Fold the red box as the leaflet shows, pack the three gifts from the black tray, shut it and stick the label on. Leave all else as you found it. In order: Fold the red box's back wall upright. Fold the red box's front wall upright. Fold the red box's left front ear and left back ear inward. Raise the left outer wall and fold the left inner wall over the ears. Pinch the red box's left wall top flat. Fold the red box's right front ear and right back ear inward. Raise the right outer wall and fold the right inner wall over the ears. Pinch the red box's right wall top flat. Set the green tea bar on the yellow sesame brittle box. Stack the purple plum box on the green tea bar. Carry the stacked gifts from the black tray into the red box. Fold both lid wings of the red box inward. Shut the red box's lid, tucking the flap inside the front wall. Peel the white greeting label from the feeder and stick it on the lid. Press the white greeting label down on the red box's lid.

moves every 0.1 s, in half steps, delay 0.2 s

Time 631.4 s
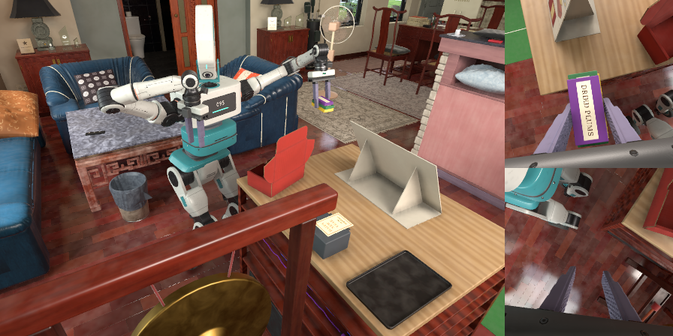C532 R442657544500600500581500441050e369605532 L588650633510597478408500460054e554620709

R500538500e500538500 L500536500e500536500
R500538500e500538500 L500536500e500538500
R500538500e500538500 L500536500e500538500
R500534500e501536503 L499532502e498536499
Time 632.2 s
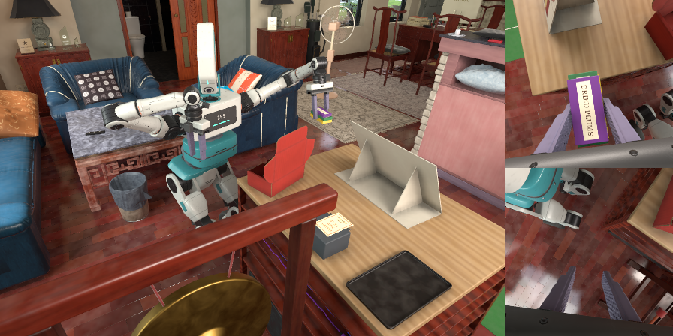C532 R442671545500600500581500441050e370620533 L588663633510597477408500460054e554635708

hold
hold
L495502497500502500500
L473508472500516500500
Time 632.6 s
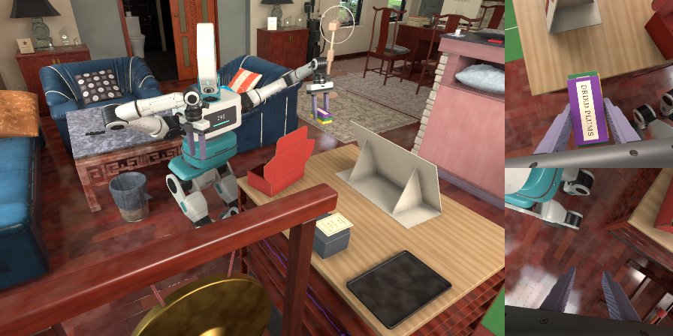C532 R442671545500600500581500441050e370620532 L588664633510597478408500460054e554635708

L451512445500530500500
L440516432500536500500
L438516434500536500500e506484470
R500500500 L439516437500536500500e505482467
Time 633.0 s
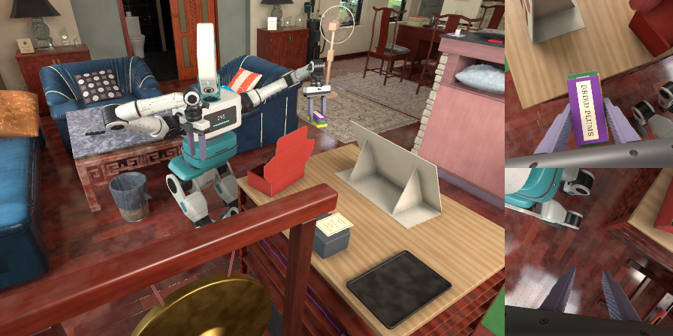C532 R442671545500600500581500441050e370620532 L577667621505597476402500481054e555633704

L437516436500536500500e506482463
L438516434499536502500e508484457
L438516434499536502500e507486454
L440516435500534500500e506486448
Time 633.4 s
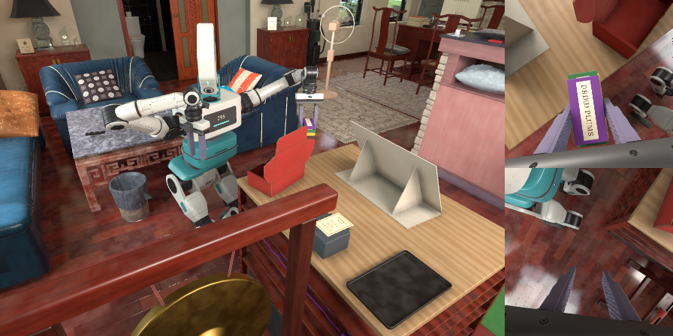C532 R442671545500600500581500441050e370620532 L563671606498597476400500509054e557629695

L439516437498534499500e504488445
L439514437497536501500e503490442
L439516437499536502500e501490438
L445514436500532500500
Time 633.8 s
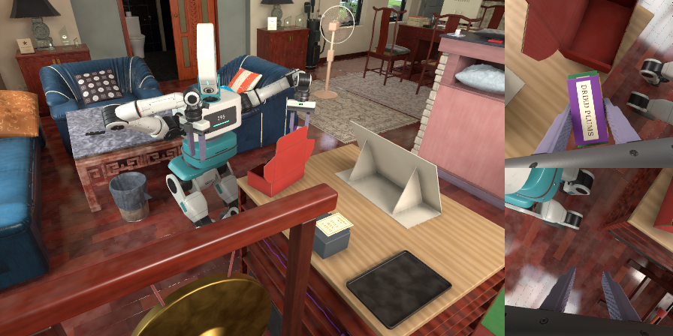C532 R442671545500600500581500441050e370620532 L549675592491597477407500536054e558626682

L447512435500528500500
L453512437499524502500
L458510440497522501500
L463508441497518501500
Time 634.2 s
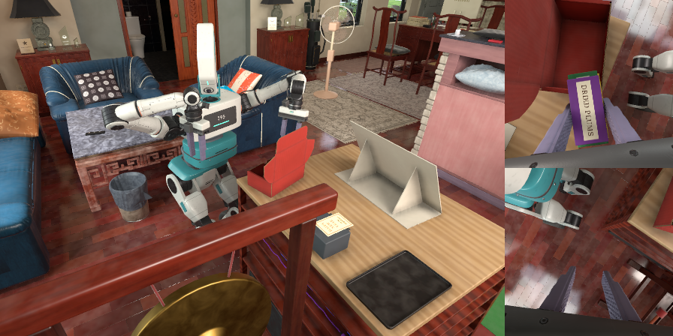C532 R442671545500600500581500441050e370620532 L539678579487597480415499553054e557625666

L466508440500516500500
L466508440500516500500e479496435
L467510441498514499500e477498441
L472518452498512499500e483508450
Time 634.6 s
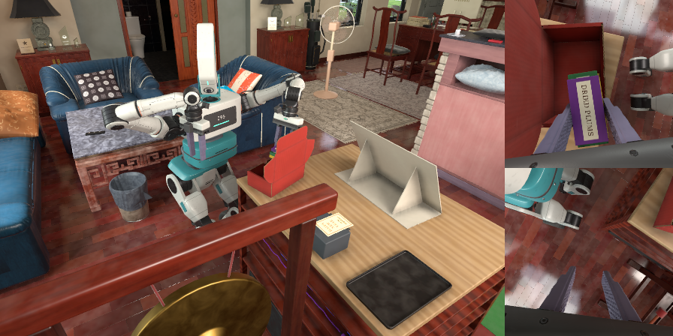C532 R442671544500600500581500441050e370620532 L531680566484597482424499564054e553625651

L478530461499510502500e488514461
L486540471497506501500
L491550484
L497552491
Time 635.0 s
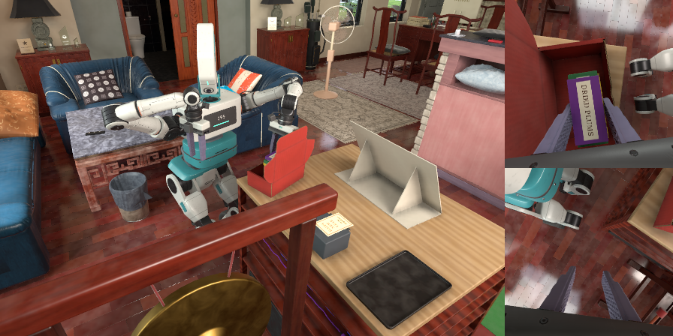C532 R442671544500600500581500441050e370620532 L526687557483597483429500570054e550627642

L497552493500500500500
L498544496
L498534499
L500528500
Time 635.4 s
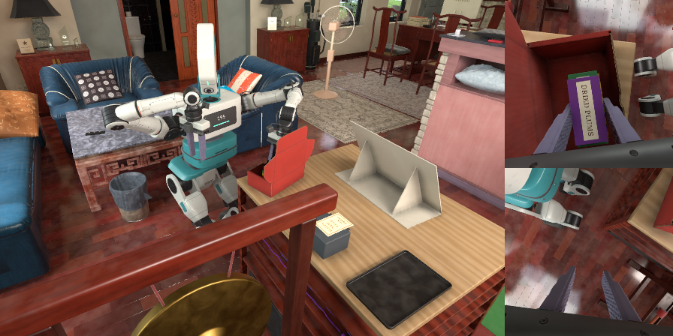C532 R442671545500600500581500441050e370620532 L525699555483597483429500570054e552632640

L500524500
L500514500
L500504500500500500509
hold
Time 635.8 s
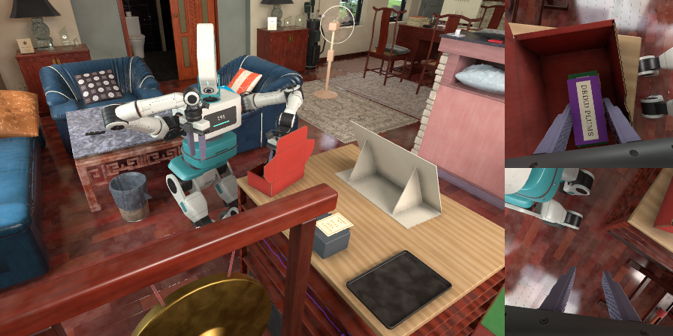C532 R442671545500600500581500441050e370620532 L525703555483597483429500570054e553635640

hold
hold
hold
hold
L502494501
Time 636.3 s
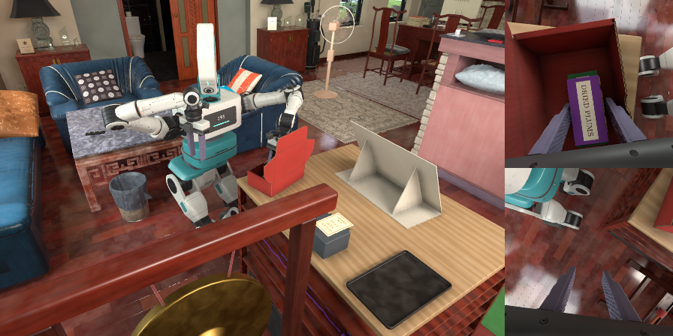C532 R442671545500600500581500441050e370620532 L525703555483597483429500570063e553635640

L502460501
R508496496501498498500 L500422500
R546484475506494492500 L498406499
R586470455513490485500 L502412504500506500497e482460502
R606464447517486482500 L519434522497532491500
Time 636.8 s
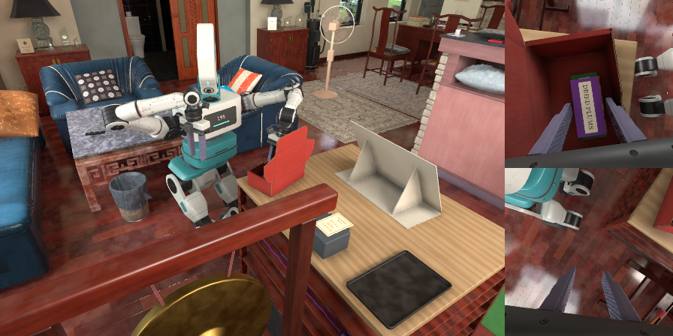C532 R446669542503600502582499443050e372619532 L525689555483597482429501570063e550629640

R608464448515486481500e568484486 L535456545492558480500
R608464448515486478500e571488488 L542466555490570479497
R606464444515488478494e578496488 L542466555490572479500
R601474443518498481500e581504487 L542466552491572477497
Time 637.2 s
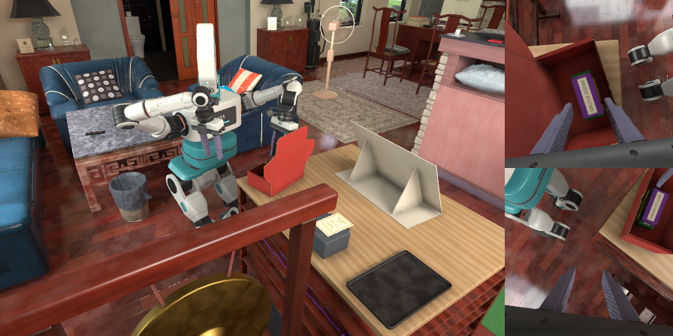C532 R467662532514598514586495450050e388616528 L530678562487598483454510588057e552625648

R598486445521510483500e578512488 L540466551490566479500
R591500444525524485500 L543466546493544488497
R587510443529534486500 L549464538497518501500
R585516439532540488500 L551464528499488516500
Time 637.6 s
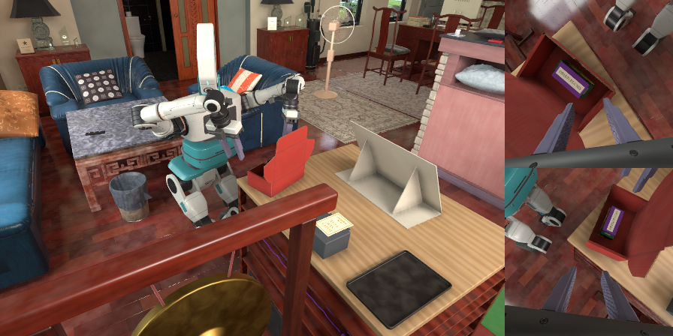C532 R491658518529591530583492444044e406619526 L541669575493598479507521597051e556625660

R577516444531540490500 L555464523501462527500
R549510468519526494500 L557466519504444534500
R517504490 L555466511507438536497
R501498498 L555470494507438532500
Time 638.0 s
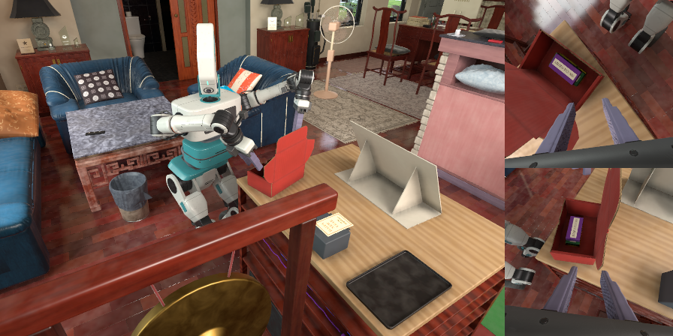C532 R506661508543582539566501425044e419627524 L552662580483596477487521597051e558627665

L553476471509438526497
L546486449512444518500
L541492436514450512500
L526498450511466505500
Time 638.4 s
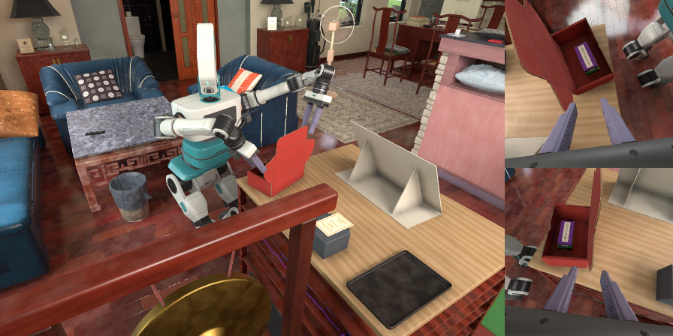C532 R507661507544581539565501424044e419627524 L564656577473592472440506580045e555625656

L510500478504486501500
hold
hold
hold
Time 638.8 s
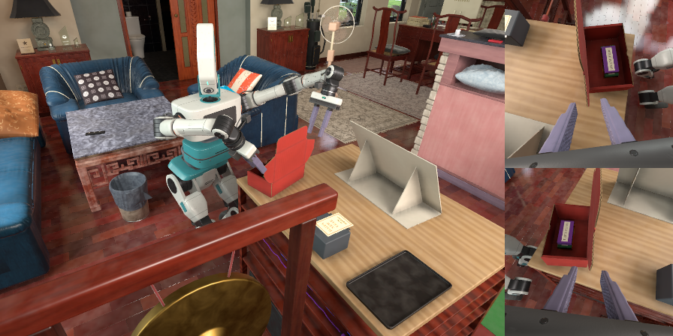C532 R507661507544581539565501424044e419627524 L568655568474593473425498566045e550624645

hold
R509512504500496500486 L498512496500504500485
R517524507500492500500 L495526489500508500500
R522528507500490500500 L495534487500510500500
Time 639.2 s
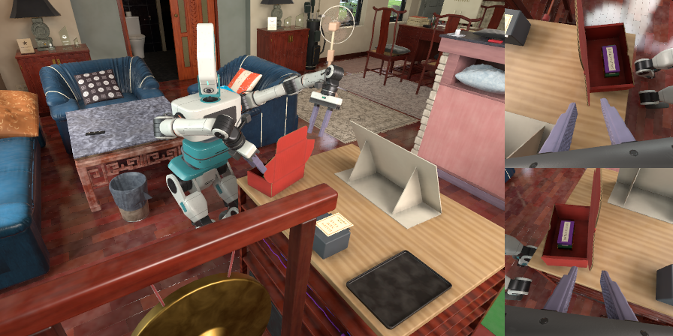C532 R507661507544581539565501424044e420627524 L568656568474593472425499566045e551625645

R520526509500490500482 L493532488500510500481
R517526511 L492528490
R514526512 L492530490
R511524512 L491530492
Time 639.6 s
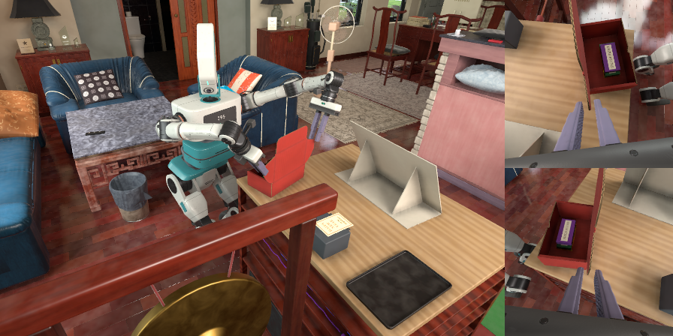C532 R512668510541581542571501429020e425630524 L567663565473593474430499571020e552628644

R511522512500500500480 L493526493500500500480e506504509
R507514507 L495516497
R503508502
hold
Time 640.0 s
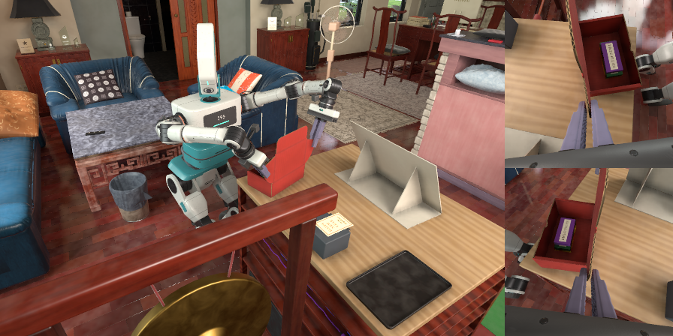C532 R513671512541581542571501429002e424631523 L565668564473593474430499571002e553629646

hold
hold
R504508501500504500500 L499506497500496500500
R502508504498520499500e453482495 L494506501500478500500
R499508509497540498500 L492506504498460499500
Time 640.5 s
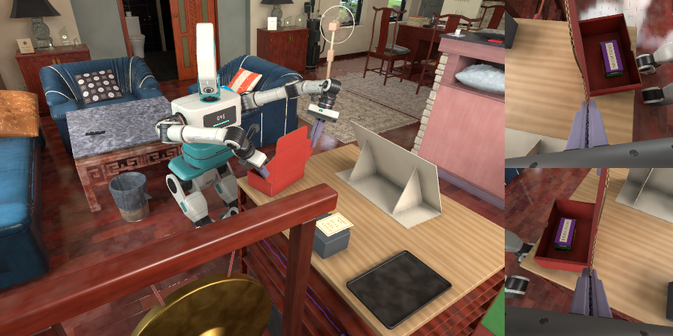C532 R513671512541581542570501429002e423631523 L565668564473593474429499570002e554629647

R498508513495548497500 L488506507497452498500
R499508516497548498500 L487506505497450498500
R500508517498546496500 L488508504496450499500
R502508518498546496500 L490508500496450499500
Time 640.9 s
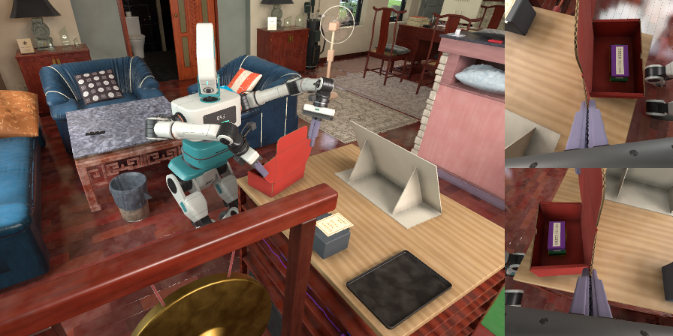C532 R512672514554580524543498410002e405625522 L563668566486592465410503543002e557627660

R505508518498546496500 L489508498496448499500
R506510519499546497500 L487508498497448501500e490474522
R508510517499546497500e492462526 L485508497497450501500
R508510517499546497500e503470521 L487508494496450502500
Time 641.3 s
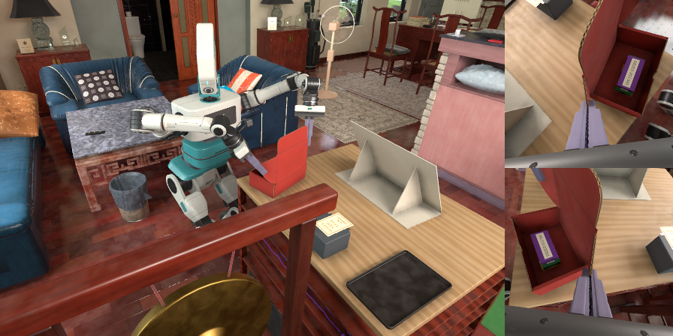C532 R512672518562578502508496400002e396617527 L560668567502591459400505506002e556623668

R510510517501546496500e514468522 L488508492494450501500
R513510516501546496500e529468522 L488508492494450501500
R513510516501546496500e540476520 L490508490496450502500
R514510515502546497500e548480518 L491508489496450502500
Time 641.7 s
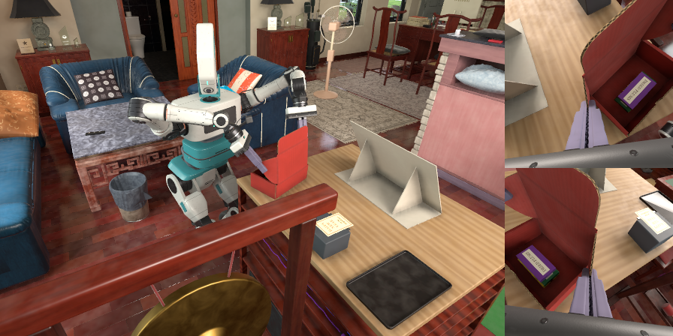C532 R514672521563576481476496403002e398609532 L557669566516589458404505473002e553617668

R517510514501546496500e559474528 L491508489493450503500
R518512512502546494500e566470538 L492508487493450503500
R519510511503546495500e572470544 L493508486493450503500
R520512506502542494500e572478544 L496510485492454502500
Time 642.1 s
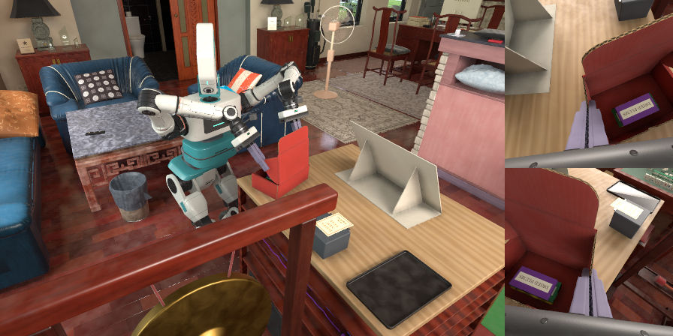C532 R517673525555572458440499420002e410603539 L554669563533587463424502435002e547610662

R516518501492526487500e546496521 L501516491486470493500
R509524497484508482500e523514494 L504522498481488482500
R508528496480500479500e517524478 L504524501479496478500
R509528494480498479500e522532471 L506524502479498478500
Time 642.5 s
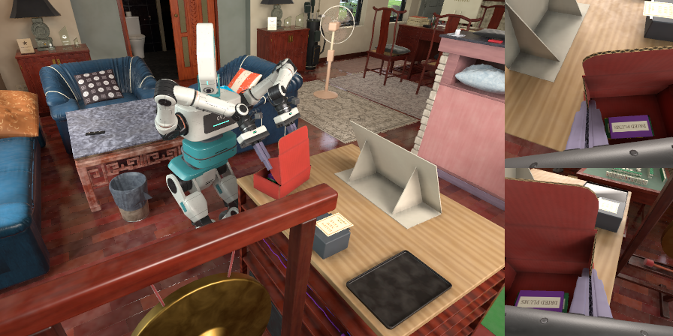C532 R520675526553562443425503434002e420601543 L553671561547580462440498420002e542606658

R510528490477492480500e524534472 L508526503482502476500
R509528487475488483500 L511526502484506474500
R509528487476490481500 L511526502484506474500
R511526488481494482500 L507524500484504477500e512520479
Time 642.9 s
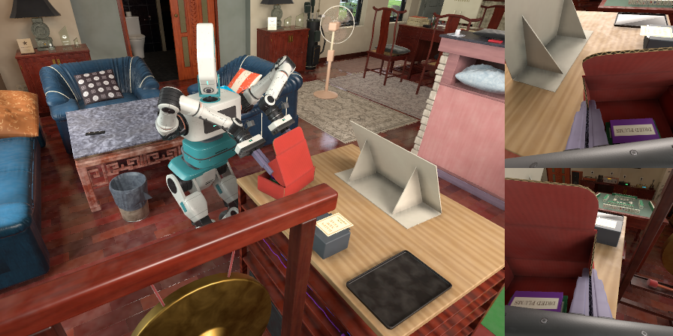C532 R522679525565543437429503430002e424609537 L554675562559564451438497422002e541605660

R507516493490498490500 L504514498491500489500e511520483
hold
R501504498 L501502498501500503500
hold
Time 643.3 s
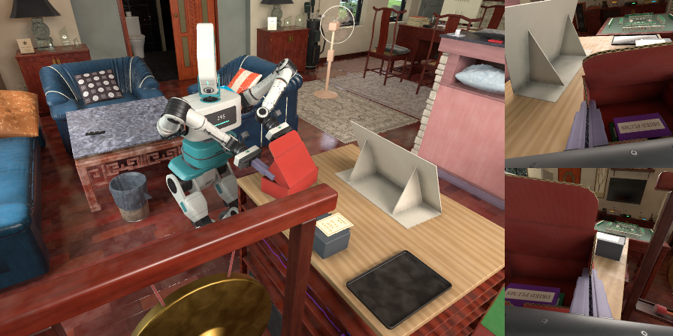C532 R523683523571527435433502426002e429614535 L556679562566550444436499423002e543608656

hold
L501504498500500500522
hold
hold
L501502498
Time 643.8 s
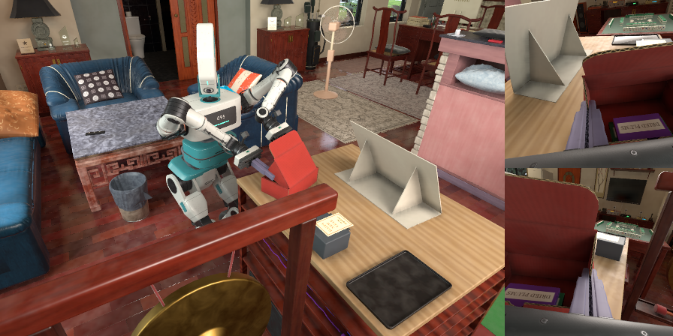C532 R523683523572527435433502426002e429615535 L555679562566549444436499423003e543608656

hold
hold
hold
hold
L499498502
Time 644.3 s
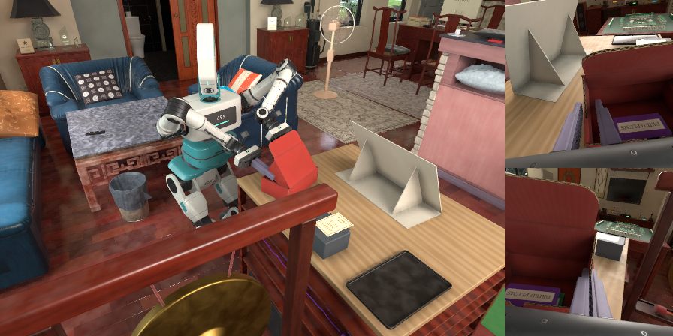C532 R523683523571527435433502426002e429614535 L556679562566550444436499423024e543608656

L485488514500502500500
L469476527498502499500
L461470532e481476521
L468470536502502497526e480474530
L493460553518510498500e506492577
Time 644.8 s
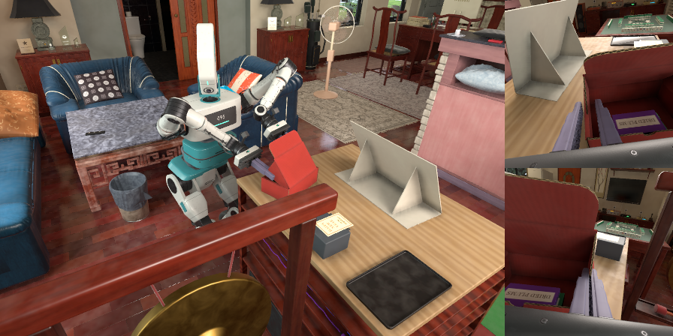C532 R523683523571527435433502426002e429614535 L551676566566549443435498424024e541605660

L520450570536520500540e532518621
L526448561539532503540e542546623
L520450538535540505538e534552600
L513454513532550507500
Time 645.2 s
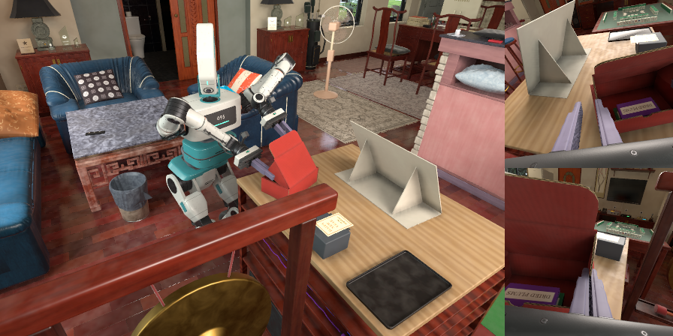C532 R523683523571527435433502426002e429614535 L551664580557560445424513436056e546608683

L506454492527560511500
L502456479523566513500
L497458472519570515500
L495460465516568516500
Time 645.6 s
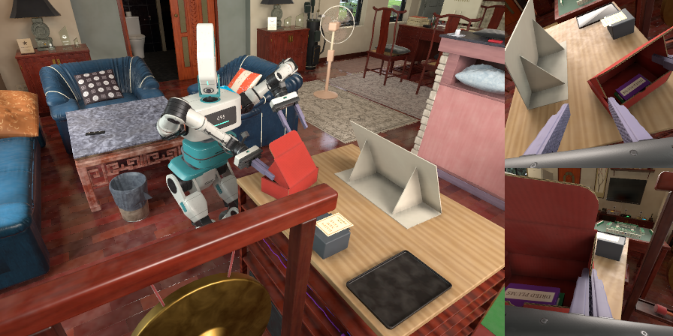C532 R523683523571527435433502426002e429614535 L553655581531574441406516471072e551617692

L493462457512566515504
L489468442504562515500
L486474425497556515500
L481480410492550516500
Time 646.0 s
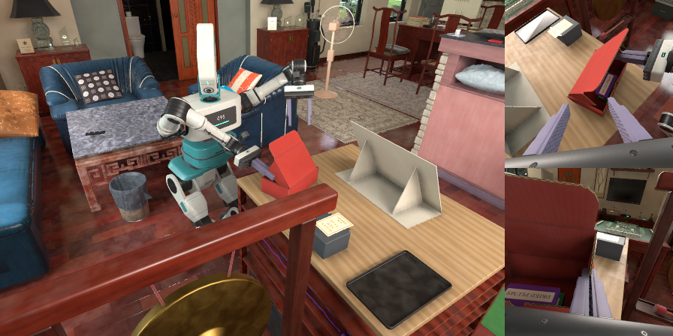C532 R523683523571527435433502426002e429614535 L551646572491582443403505523072e555620677

L481486403486546517500
L480498409485536514500
L478508422489526509500
L474520439494514505500
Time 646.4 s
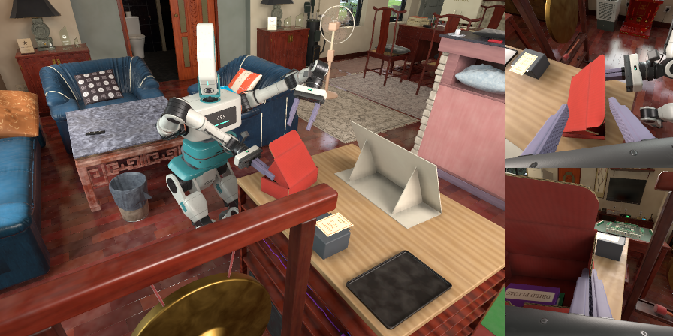C532 R523683523571527435433502426002e429614535 L547642553459575448418495558076e552624649

L474530453496506502500
L481532478497502501500e504510501
L488534499
L493532510
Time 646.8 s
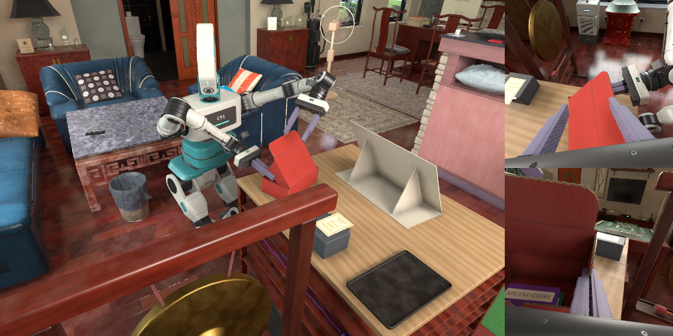C532 R523683523571527435433502426002e429614535 L541647540450571450426495567076e549628640

L493536510
L489542512
L488550514
L492552512
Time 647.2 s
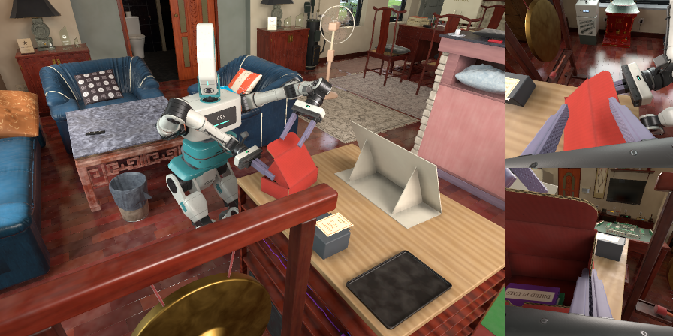C532 R523683523572526435433502426002e429615535 L537654543450570449425495566076e554631646

L496550507
L504550498
L515548488501500498487
L518540488497500493500
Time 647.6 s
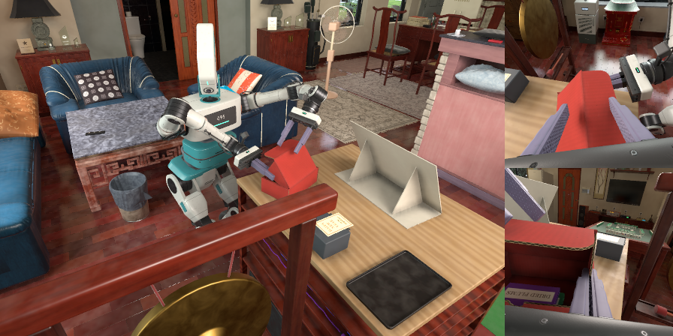C532 R523683523572526435433502426002e429615535 L536664544450570449425495566077e557635650

L515530488492500490474
R501504498 L513518492488498485500
L503516499490500483500
L504514498490500483500
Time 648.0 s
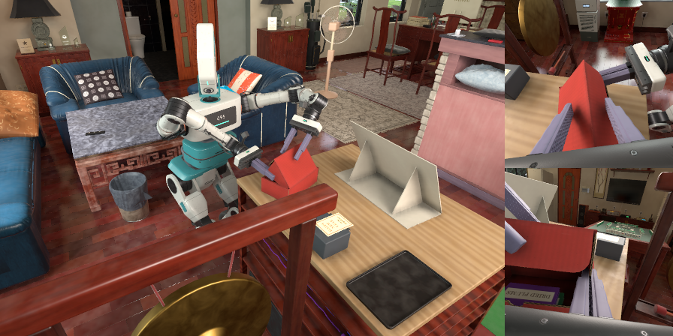C532 R523683523572526435433502426002e429615535 L539668542453569446425501566051e558637652

L507512497488500482490e505492525
L507512497485500480490
L502510501482500476493
L503508499481500475500
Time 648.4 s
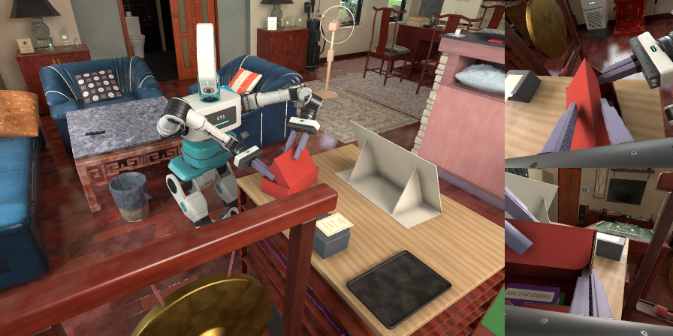C532 R523683523572526435433502426002e429615535 L539669541464568436427521564042e560636658

L501504503482500476500
L502502501490500486500
hold
hold
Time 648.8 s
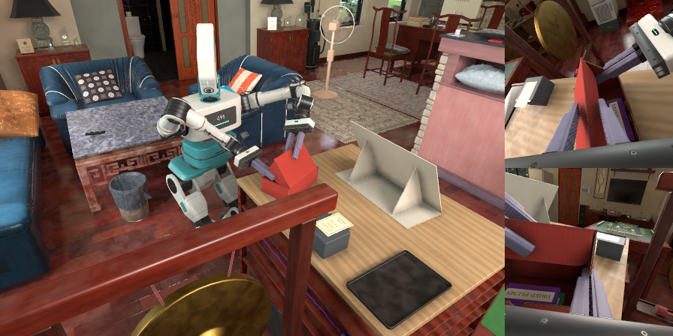C532 R523683524572526436433502426002e429615535 L540670541475564428431541560036e561636664

hold
R501502498500500500500 L501502498500500500500
hold
hold
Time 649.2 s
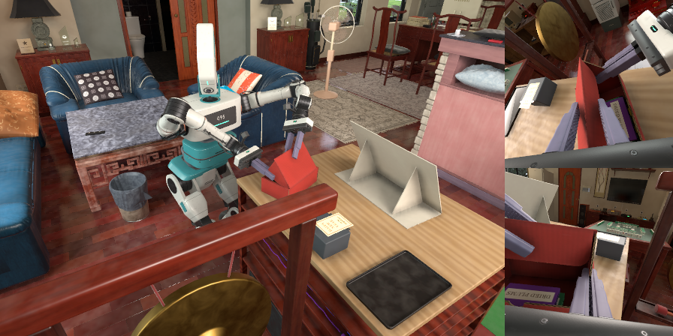C532 R523683523572527436433502426002e429615535 L540670541475564428431541560036e561636664

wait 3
L503504499501500498500
hold
hold
R500500500500500500518 L503504499507500507518
L502504501515498517500
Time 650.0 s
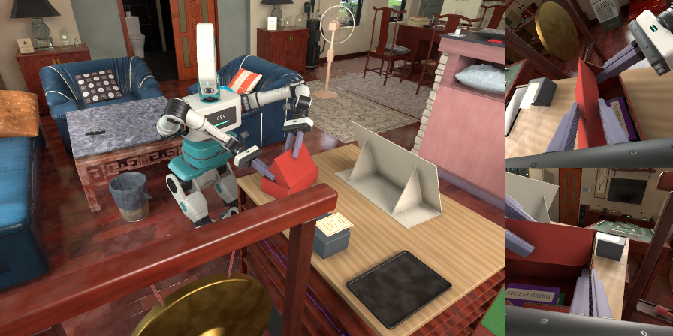C532 R523683523572527436433502426002e429615535 L540670541475565428431540561036e561636664

L502504501518498520500
R499500502 L502502501518498520500
R487494513 L500498500518498520500
R473488525 L500500500515500517500
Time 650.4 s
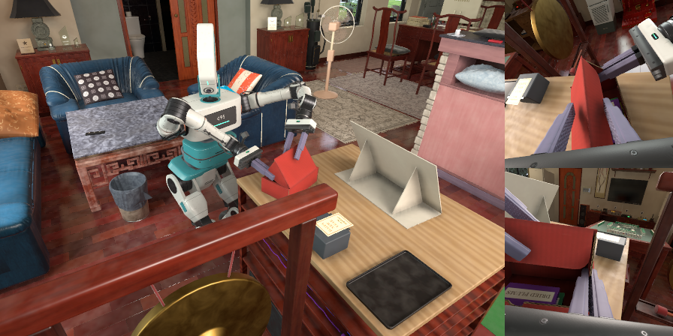C532 R523683524572527436433502426020e429615535 L540670541466569436426523563054e560636659

R467486531e487482508 L499502502509500511500
R465486527501498503500e479478510 L496506502503500502503
R459488504508500510500e442480492 L493518507496500492500
R450490478515500517500e403496473 L487532513487500484504
